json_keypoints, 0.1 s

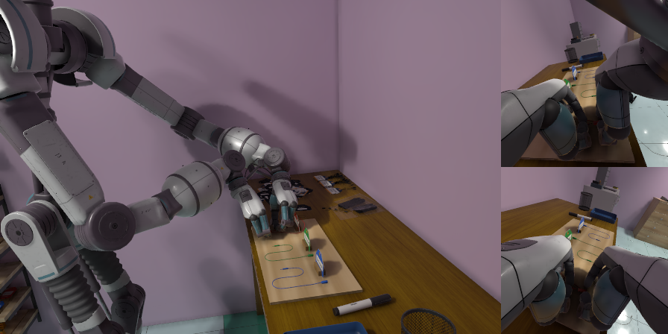R 572 66 7, 29 11 -95, 20 -98 -5, 3, tips 24 42 133, 27 75 135, 8 54 93. L 611 77 9, -22 -28 -93, -48 86 -14, 0, tips 25 -47 133, 28 -65 136, 9 -56 79. Base. Camera 622 -949 535, -8 96 -28, 99 6 -8
{"right": {"points": [537.7, 52.6, 121.3, 570.0, 76.6, 7.7, 574.5, 54.5, 6.5], "thumb": [24.0, 41.6, 133.3], "index": [26.6, 74.8, 135.2], "middle": [8.1, 54.3, 93.0]}, "left": {"points": [637.8, 110.5, 120.8, 606.5, 85.6, 7.2, 616.2, 68.3, 10.1], "thumb": [24.6, -47.4, 133.0], "index": [28.0, -65.5, 136.0], "middle": [8.8, -55.8, 79.4]}, "base": [0.0, 0.0, 0.000]}

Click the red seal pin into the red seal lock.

{"right": {"points": [537.9, 52.5, 120.4, 570.1, 76.6, 6.8, 574.6, 54.4, 5.6], "thumb": [24.4, 41.9, 133.7], "index": [26.9, 74.7, 135.7], "middle": [8.0, 54.4, 93.2]}, "left": {"points": [635.0, 111.4, 120.1, 605.4, 86.2, 6.1, 615.1, 68.9, 9.1], "thumb": [25.6, -53.9, 130.0], "index": [29.0, -58.5, 132.0], "middle": [8.8, -55.8, 79.5]}, "base": [0.0, -0.2, 0.000]}
